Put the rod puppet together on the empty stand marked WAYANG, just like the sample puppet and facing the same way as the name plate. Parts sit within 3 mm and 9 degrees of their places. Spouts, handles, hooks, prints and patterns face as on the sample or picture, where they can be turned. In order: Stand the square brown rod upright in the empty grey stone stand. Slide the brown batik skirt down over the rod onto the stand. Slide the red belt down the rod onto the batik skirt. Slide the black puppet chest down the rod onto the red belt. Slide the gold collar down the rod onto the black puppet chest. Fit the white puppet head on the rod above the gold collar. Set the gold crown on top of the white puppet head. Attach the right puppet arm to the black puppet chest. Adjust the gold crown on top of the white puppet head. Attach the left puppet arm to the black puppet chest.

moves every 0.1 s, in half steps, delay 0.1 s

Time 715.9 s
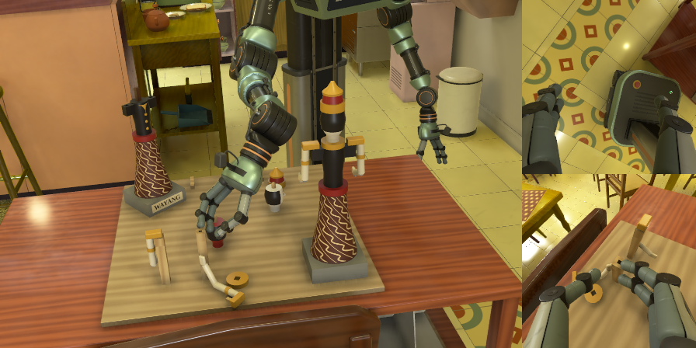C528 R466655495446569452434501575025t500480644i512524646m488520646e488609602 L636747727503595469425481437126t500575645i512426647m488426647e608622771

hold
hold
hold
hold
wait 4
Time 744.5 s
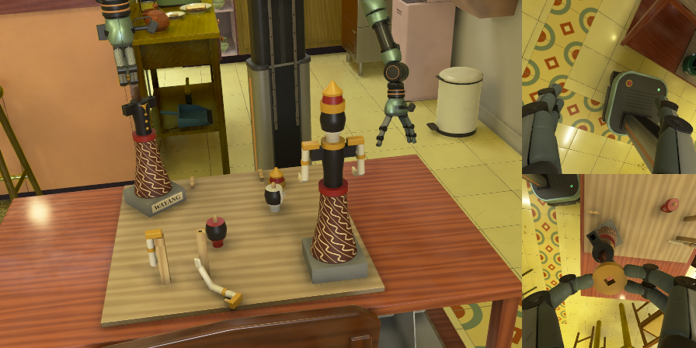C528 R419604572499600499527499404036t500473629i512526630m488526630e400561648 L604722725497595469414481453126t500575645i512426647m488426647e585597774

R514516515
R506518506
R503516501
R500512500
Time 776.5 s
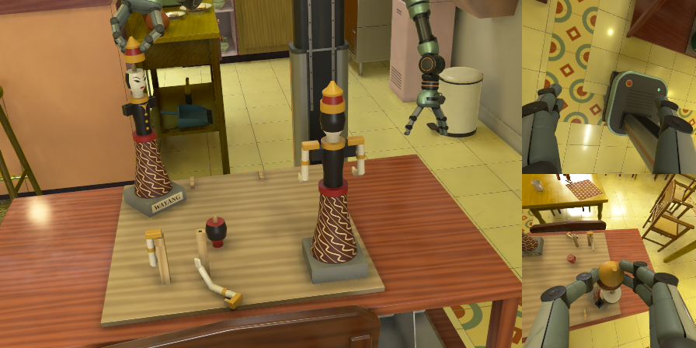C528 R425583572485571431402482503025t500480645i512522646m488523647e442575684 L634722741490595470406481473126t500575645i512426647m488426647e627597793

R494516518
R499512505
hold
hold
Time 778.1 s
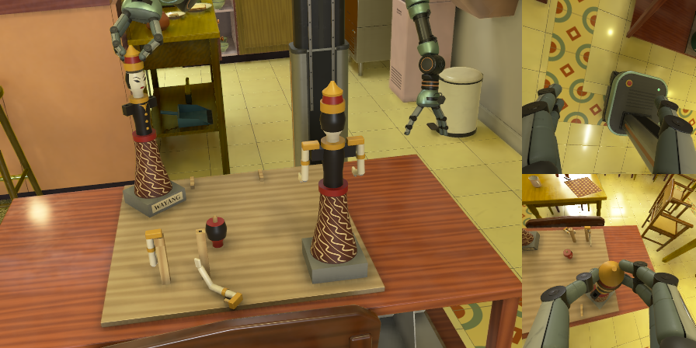C528 R423590576485570430402482503025t500480645i512522646m488523647e439578691 L634722741490595470406481473126t500575645i512426647m488426647e627597793

hold
hold
hold
R499508503
R498512501
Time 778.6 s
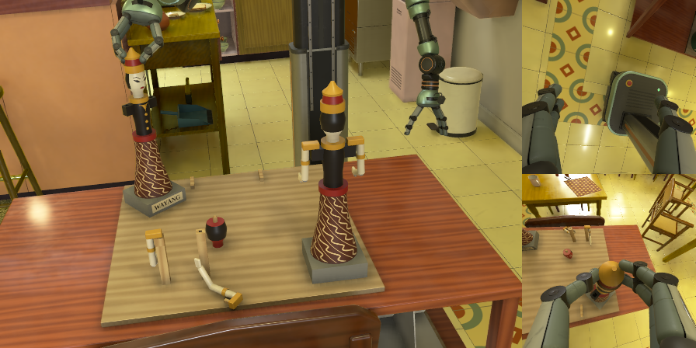C528 R423591576485570430402482503025t500480645i512522646m488523646e439578691 L634722741490595470406481473126t500575645i512426647m488426647e627597793

R498512501
hold
hold
hold
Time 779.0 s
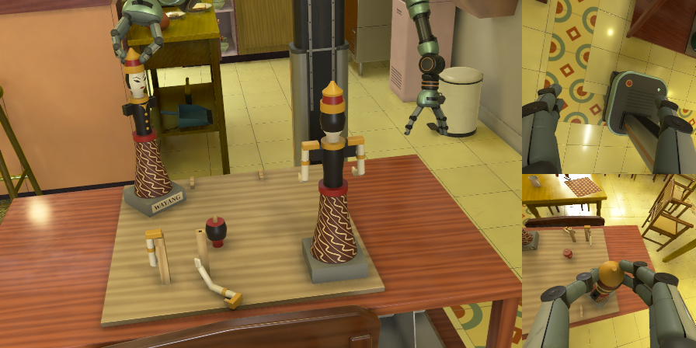C528 R423591576485570430402482503025t500480645i512522646m488523646e439578691 L634722741490595470406481473126t500575645i512426647m488426647e627597793

R499506503
R499500503
R501500502500500500500
hold
hold
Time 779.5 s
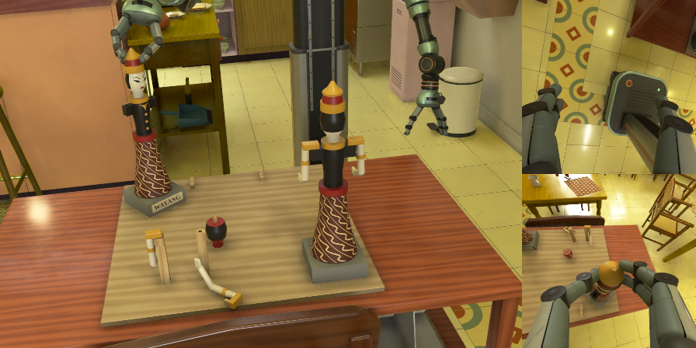C528 R423591576485570430402482503025t500480645i512522646m488523646e439578691 L634722741490595470406481473126t500575645i512426647m488426647e627597793

hold
R498500501
R497500499502500499500
hold
hold
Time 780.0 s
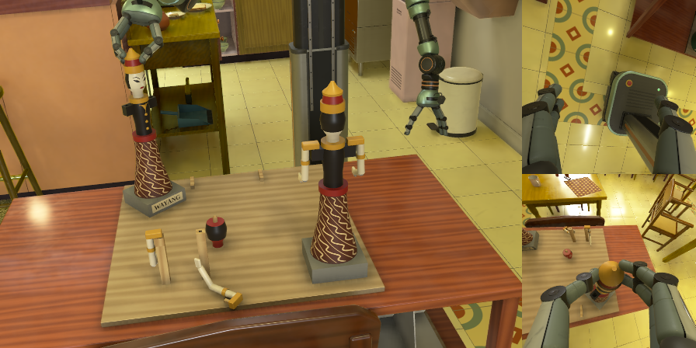C528 R423591576485570430402482503025t500480645i512522646m488523646e439578691 L634722741490595470406481473126t500575645i512426647m488426647e627597793

hold
Rt500515494i500487495m500485495
Rt500501500i500499500m500499500
Rt500499500i500501500m500501500
Rt500498500i500503500m500503500
Rt500497500i500503500m500503500
Rt500491500i500508500m500508500
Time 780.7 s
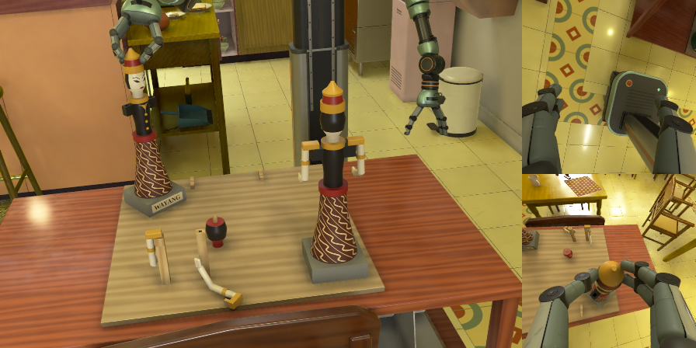C528 R423591576485570431402482503031t500477645i512525646m488525647e439578691 L634722741490595470406481473126t500575645i512426647m488426647e627597793

Rt500485500i500513500m500511500
Rt500488500i500510500m500507500
Rt500494500i500504500
Rt500499500
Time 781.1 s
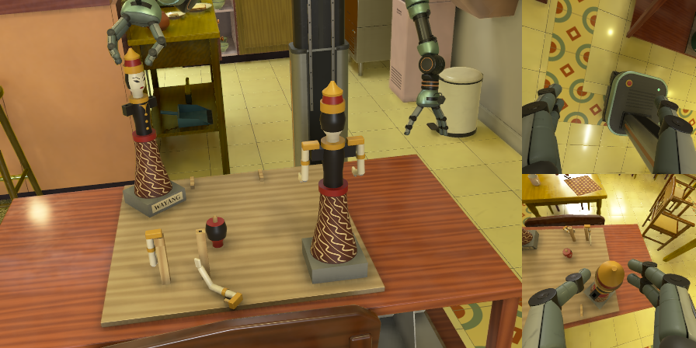C528 R423591576485570431402482503054t500464645i512535646m488534647e439578691 L634722741490595470406481473126t500575645i512426647m488426647e627597793

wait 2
R502484511
R503472520
R500462531502500499500
R494464541503502498500
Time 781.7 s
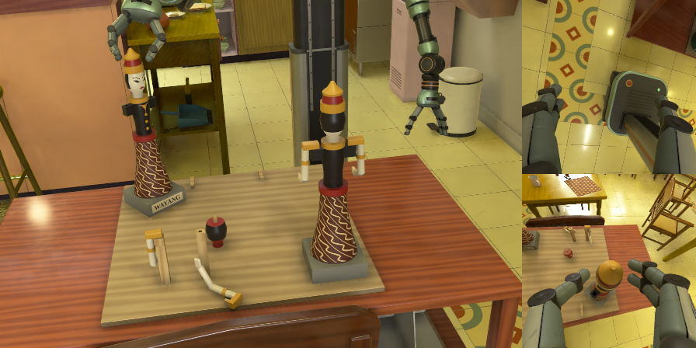C528 R423589577485570431402482503053t500464645i512535646m488534647e437577692 L634722741490595470406481473126t500575645i512426647m488426647e627597793

R474484553511506495500
R452514564518510491500
R438534571523512488500
R434544568525512487500
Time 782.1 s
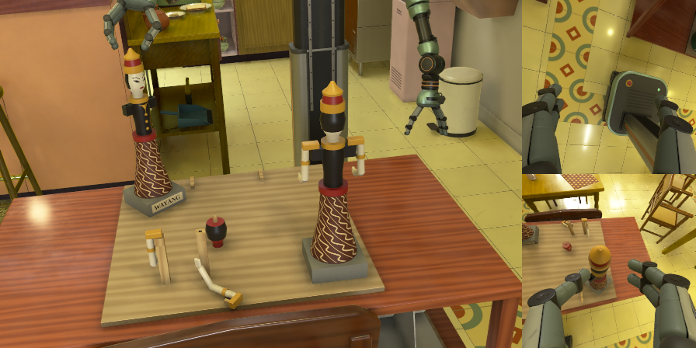C528 R420586586485574435401484505053t500464645i512535646m488534647e429572698 L634722741490595470406481473126t500575645i512426647m488426647e627597793

R434548568526514489500
R434548568526514489500
R436546572524516490500
R434542573524516490500
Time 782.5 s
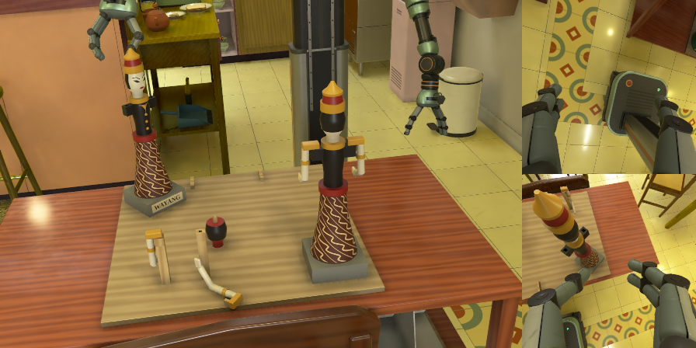C528 R406595600486585450401491512053t500464645i512535646m488534647e421565706 L634722741490595470406481473126t500575645i512426647m488426647e627597793

R434540575524516490500
R435538577524516490500
R436534579523516491500
R438528580522516489500
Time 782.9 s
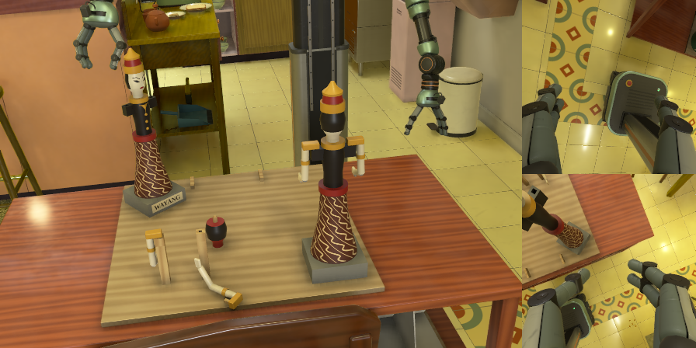C528 R391606617489594469403496523053t500464645i512535646m488534647e417558712 L634722741490595470406481473126t500575645i512426647m488426647e627597793

R442522577520516490500
R451518570516514492500
R466512551513510494500
R480506533508506498500
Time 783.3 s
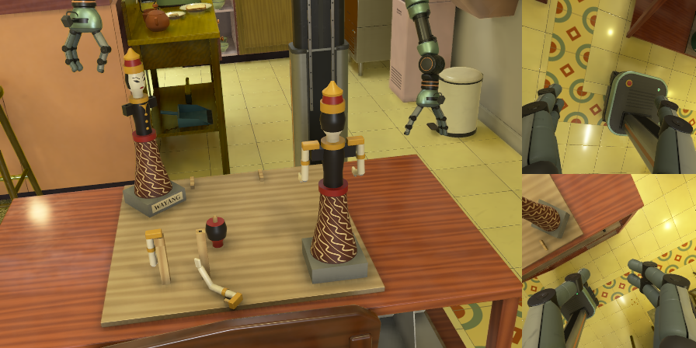C528 R379611632493598483406499533053t500464645i512535646m488534647e414552716 L634722741490595470406481473126t500575645i512426647m488426647e627597793

R492502517
hold
hold
hold
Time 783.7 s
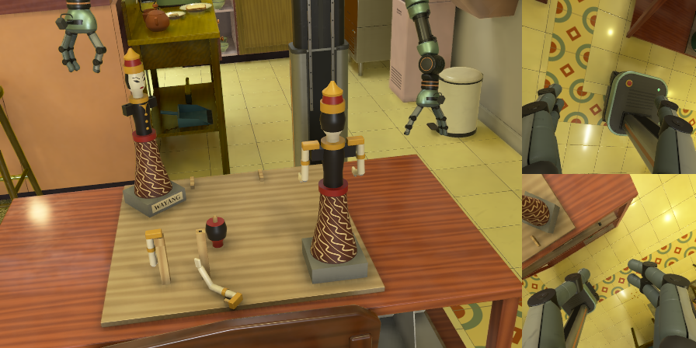C528 R376613637494599486407499536053t500464645i512535646m488534647e413550717 L634722741490595470406482473126t500575645i512426647m488426647e627597793

hold
hold
R504498500
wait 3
B499499501
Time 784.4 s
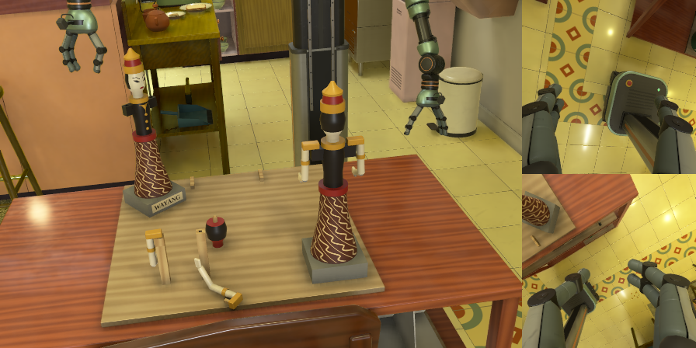C528 R376613637494599487407499536053t500464645i512535646m488534647e413550717 L634722741490595470406481473126t500575645i512426647m488426647e627597793

B498495506
B496489512
R499498503502500499500 B494483519
B492477525
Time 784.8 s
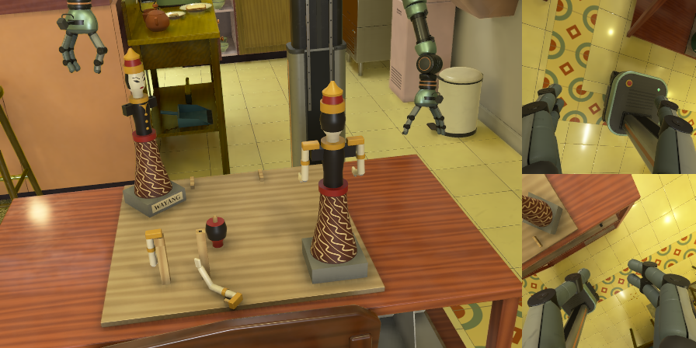C528 R377612634494599486406499534053t500464645i512535646m488534647e412550715 L633722743490595470406481471126t500575645i512426647m488426647e624597795

B490471532
B488466538
B487461544
B485455550
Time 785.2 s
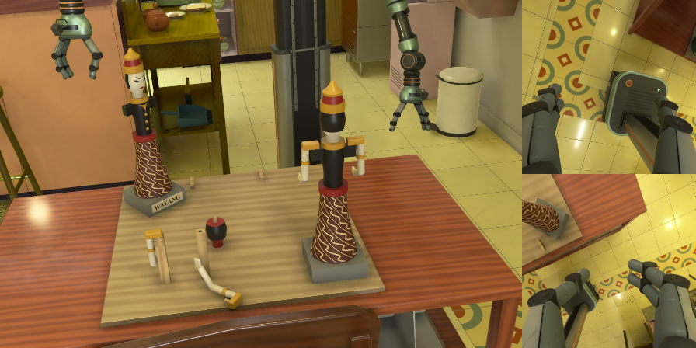C528 R376613623495599487404499526053t500464645i512535646m488534647e405551706 L622722753493595469409481464126t500575645i512426647m488426647e609597804

B484451555
B483447559
R497500499 B482443564
B481438568
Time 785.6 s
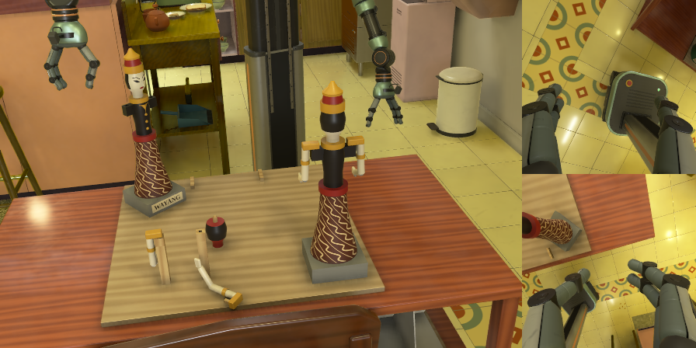C528 R379612602497599486401499511053t500464645i512535646m488534647e395551688 L602722768498595468415481450126t500575645i512426647m488426647e581597817

B480436571
B479432575
B479431577
B478428581
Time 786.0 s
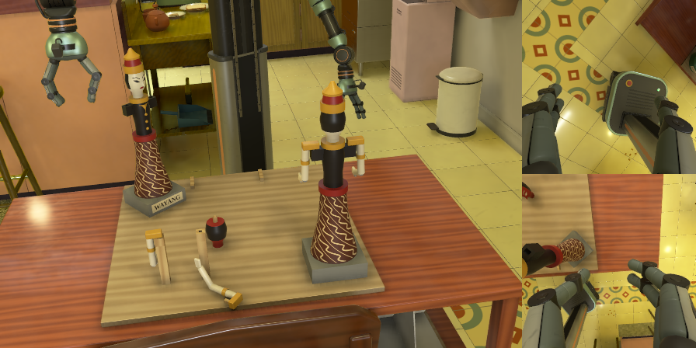C528 R387612572501599486401499488053t500464645i512535646m488534647e385552663 L567722785505595469429481432126t500575645i512426647m488426647e542597827

B478427581
B478425583
B478424584
B478424584
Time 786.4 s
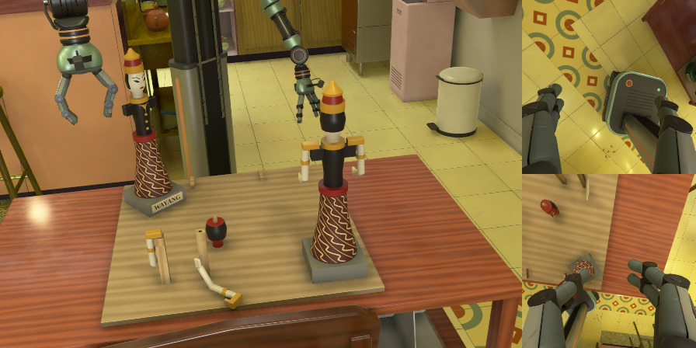C528 R404612545504599486406499465053t500464645i512535646m488534647e380552633 L529722793512595471447481418126t500575645i512426647m488426647e495597828

B477425583
B478426581
B478427581
B479431577
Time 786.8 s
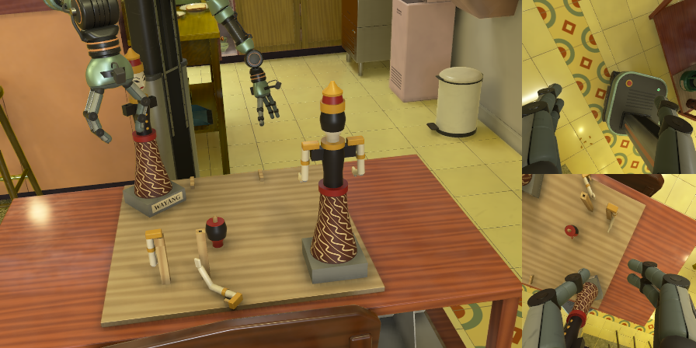C528 R423612524507599488415499447053t500464645i512535646m488534647e383552601 L494722793518595474465481408126t500575645i512426647m488426647e448597818

B479432576
B480436571
B481439568
B482441566
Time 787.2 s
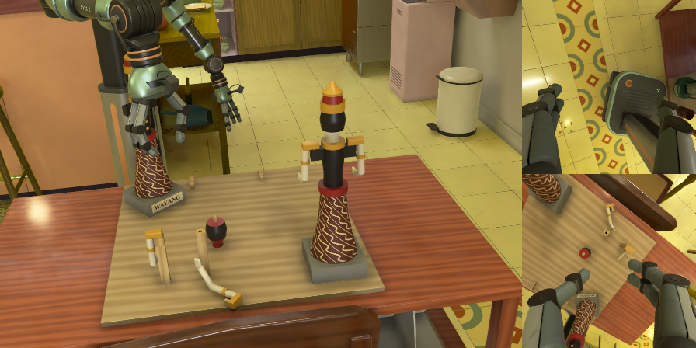C528 R447613507509599490429499430053t500464645i512535646m488534647e391552574 L460722784523595478485482403126t500575645i512426647m488426647e409597800

B483446560
B484452554
B485456550
B487461544
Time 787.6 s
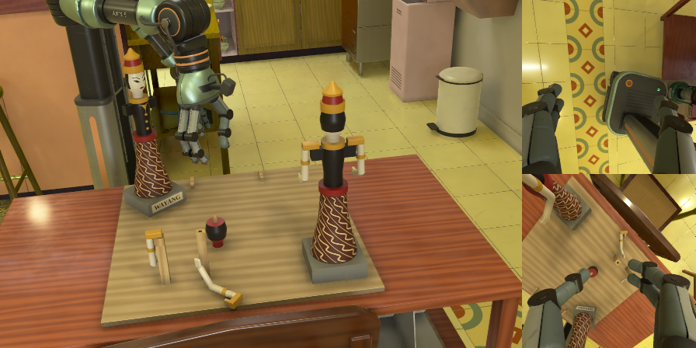C528 R472613496511599492444499417053t500464645i512535646m488534647e402552553 L430722771527595483504482402126t500575645i512426647m488426647e381597779

B489466538
B490471532
B492477525
B493483520
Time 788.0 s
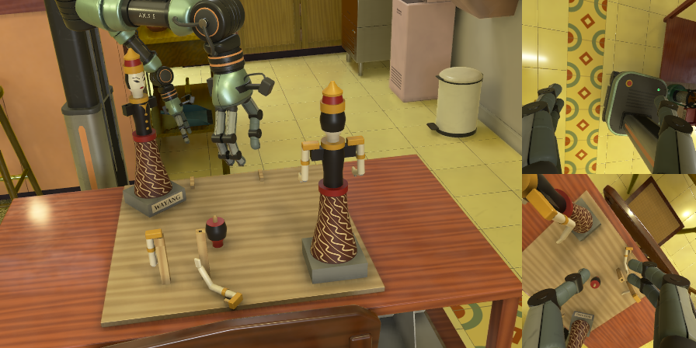C528 R486613493512599493452499412053t500464645i512535646m488534647e412552541 L416722762529595486515482403126t500575645i512426647m488426647e365597763

B496490513
B498495506
hold
hold
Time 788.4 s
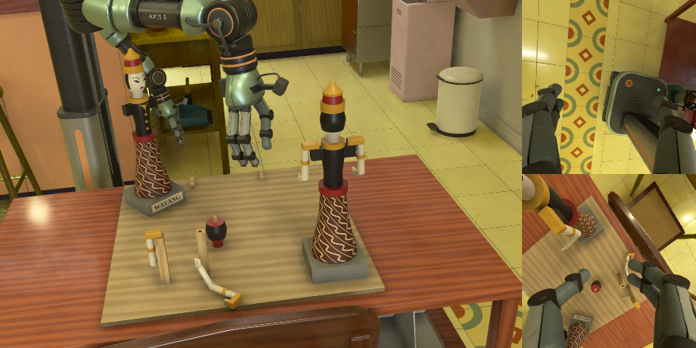C528 R490613492512599493455499411053t500464645i512535646m488534647e415552537 L412722759529595487518482403126t500575645i512426647m488426647e359597757

hold
hold
hold
R498500501 L498500501
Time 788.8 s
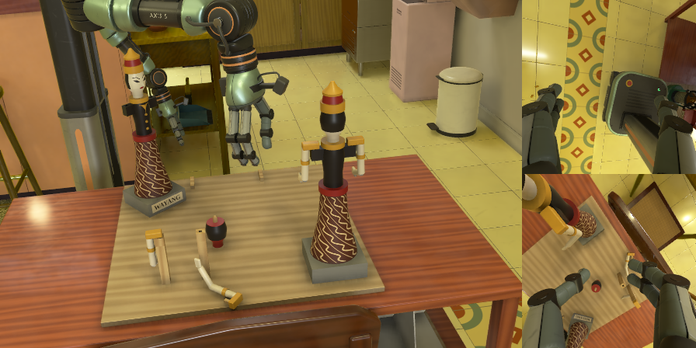C528 R490613492512599493455499411053t500464645i512535646m488534647e415552537 L412722759529595487517481403126t500575645i512426647m488426647e359597757

R499504503e500508500 L499508503e500508500
R499516503e500518500 L499520503e500520500
R499528503e500532500 L501532502e500532500
R499538503e500540500 L501540502e500540500
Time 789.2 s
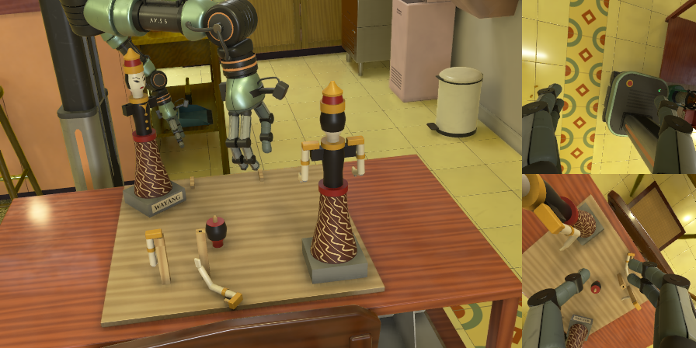C528 R490615492512599493455499411053t500464645i512535646m488534647e415554537 L412725759529595487518481403126t500575645i512426647m488426647e359598757

R499548503e500548500 L500550500e503548498
R499552503e501552502 L498554501e507552496
R498548501e501550502 L498550501e505548497
R498542501e500544500 L499544503e502544499
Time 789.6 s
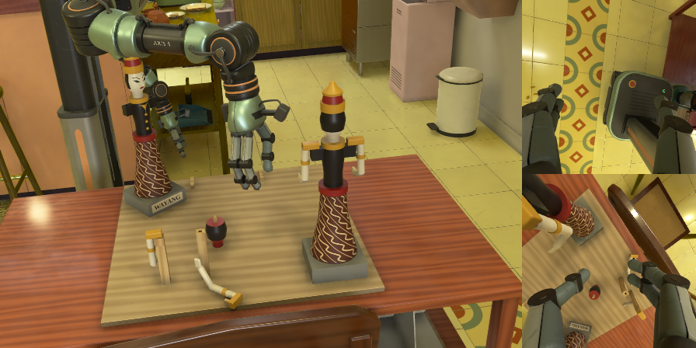C528 R490626492512599493455499411053t500464645i512535646m488534647e415563537 L412735759529595487518481403126t500575645i512426647m488426647e360608756

R498540501e500542500 L498544501e500544500
R499540503e500544500 L498544501e500544500
R499538503e500542500 L498542501e498544501
R499540503e500542500 L501542502e500544500
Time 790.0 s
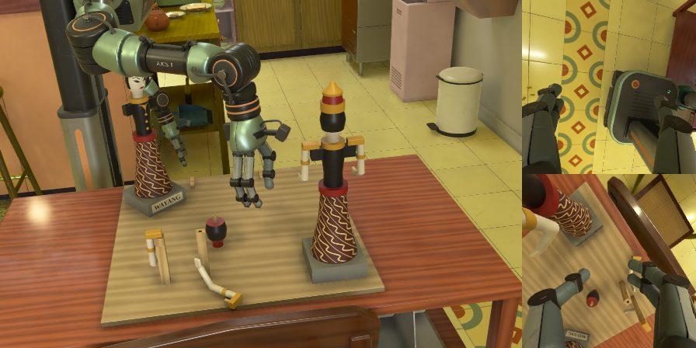C528 R490635492512599493455499411053t500464645i512535646m488534647e415572538 L412744759529595487518481403126t500575645i512426647m488426647e361617756

R498538501e499540498 L499542503e498542501
R498540501e500544500 L499544503e498544501
R498542501e500544500 L498546501e500546500
R499544503e500546500 L498546501e500546500
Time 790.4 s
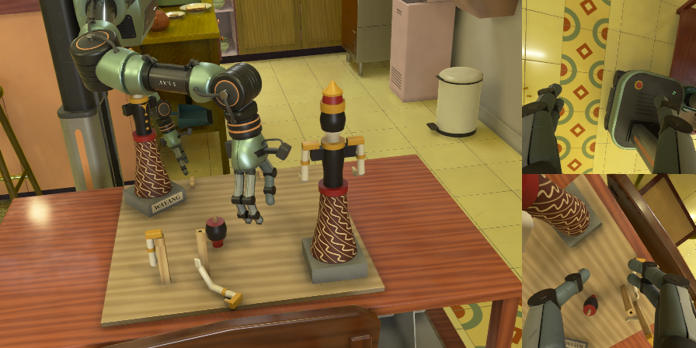C528 R490642492512599493455499411053t500464645i512535646m488534647e415581537 L412752759529595487518481403126t500575645i512426647m488426647e360626756

R499546503e500546500 L500546500e500546500
R499544503e500546500 L501544502e500546500
R499540503e500544500 L498544501e500544500
R498536501e500540500 L498540501e498542501
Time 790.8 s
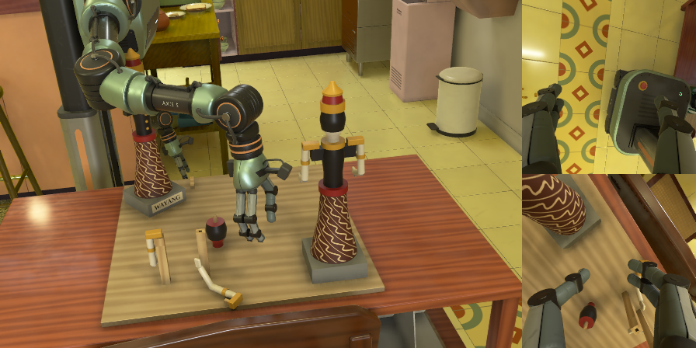C528 R490653492512599493455499411053t500464645i512535646m488534647e415591538 L412763759529595487518481403126t500575645i512426647m488426647e361635756

R498538501e500542500 L498542501e498542501
R499536503e499540498 L501538502e497540502
R501530502e499534498 L501530502e490534503
R501514502e499520498 L500516500e490520503
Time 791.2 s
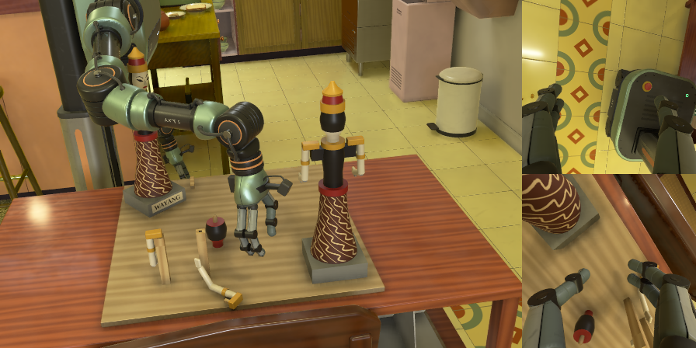C528 R490660492512599493455499411053t500464645i512535646m488534647e415599537 L412770759529595487518481403126t500575645i512426647m488426647e360644756

L498506501
hold
hold
hold
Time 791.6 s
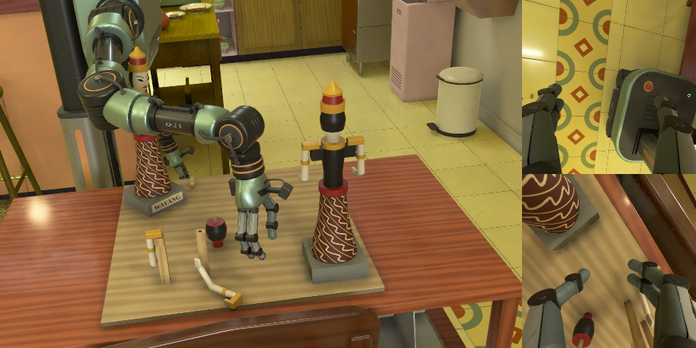C528 R490662492512599493455499411053t500464645i512535646m488534647e415602537 L412772759529595487517482403126t500575645i512426647m488426647e359646757

R498500501
R495500499
R480502491502504503500
R460506480504508507500
R435512469506512510500
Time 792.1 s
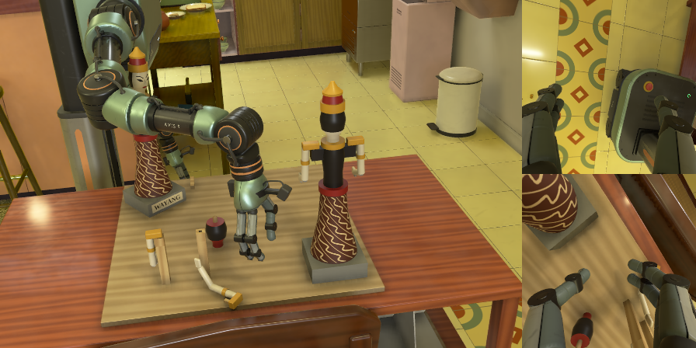C528 R489663491511599493454499411053t500464645i512535646m488534647e415601537 L412772759529595487518481403126t500575645i512426647m488426647e359647757

R418514461507514512500
R416514462507516512500
R429512468506514510500
R456508482504510507500
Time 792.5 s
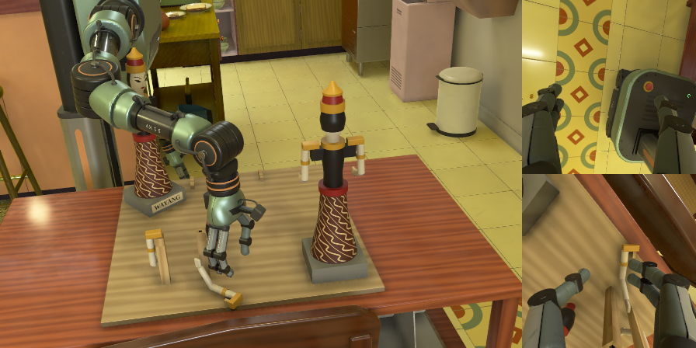C528 R474666484503600498446500416053t500464645i512535646m488534647e412594535 L412772759529595487518481403126t500575645i512426647m488426647e359647757

R477504493
R490500499501502502500
hold
hold
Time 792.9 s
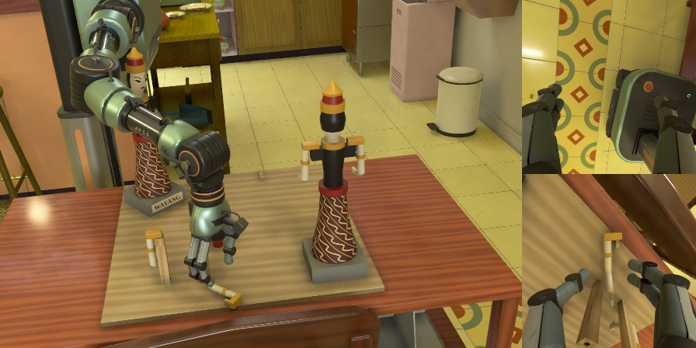C528 R468667481500600500442500418053t500464645i512535646m488534647e411592535 L412772759529595487518481403126t500575645i512426647m488426647e359647757

hold
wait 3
R499510503t500507500i500493500m500493500
R499522503500502500500t500512500i500488500m500488500
R502536503500506500500t500503500i500499500m500499500
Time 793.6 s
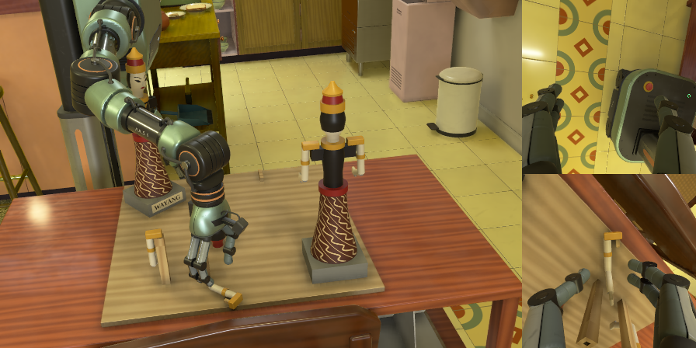C528 R468668481500600500442500418051t500465646i512534646m488533647e411594535 L412772759529595487518481403126t500575645i512426647m488426647e359647757

R504540502500506500500t500505499i500496499m500495499
R502536503500504500500t500504500i500497500m500496500
R500528504t500505499i500496499m500496499
R499520503t500509498i500493499m500493499
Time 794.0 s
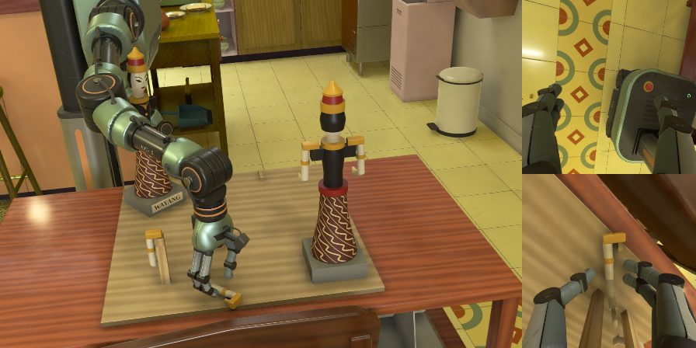C528 R468676481500600501439501420037t500473645i512527646m488526646e414604537 L412772759529595487518482403126t500575645i512426647m488426647e359647757

R499516503t500501500i500498500m500498500
R501510502t500503500i500498500m500497500
Rt500507498i500495499m500494498
R501502502t500509498i500494499m500493499
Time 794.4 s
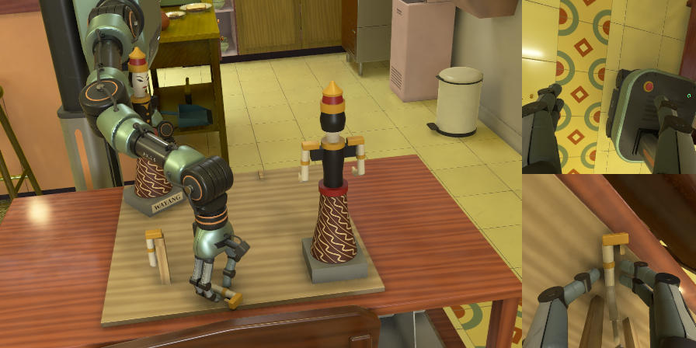C528 R468679482500600500439500421027t500478645i512523646m488522646e415607538 L412772759529595487518481403126t500575645i512426647m488426647e359647757

Rt500506498
Rt500498503i500501502m500501502
R499500503t500499503i500499502m500499502
Ri500499502m500499502
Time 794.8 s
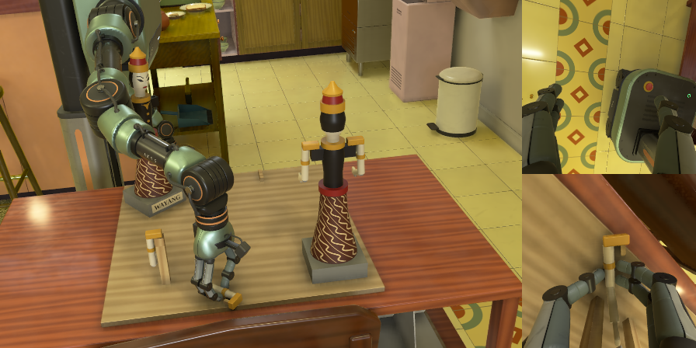C528 R468680481500600500439500421015t500485643i512518645m488516645e415607539 L412772759529595487518481403126t500575645i512426647m488426647e359647757

Rt500503501i500497501m500497501
Rt500504500i500495500m500495500
Rt500505500i500495500m500495500
Rt500501500i500498500m500498500
